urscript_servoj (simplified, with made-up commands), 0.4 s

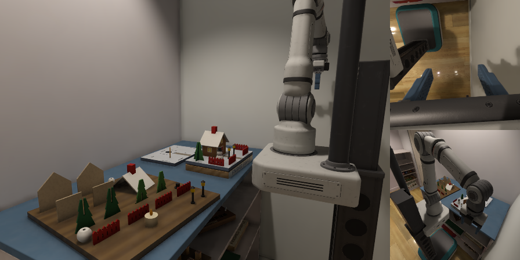R joints 98 2 110 0 68 -98, 2 -402 385, -1 0 -100, 1 -100 0, 73. Torso joints 601. Base. Camera -17 958 387, 45 -88 -17, -89 -45 0
servoj([1.7099, 0.0272, 1.9232, -0.0064, 1.1934, -1.7158])
rq_move(85)
set_torso([0.601])
set_base([0.000, 0.000, 0.0000])

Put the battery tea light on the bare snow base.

servoj([1.4241, -0.0497, 2.0921, 0.0019, 1.0952, -1.4391])
rq_move(138)
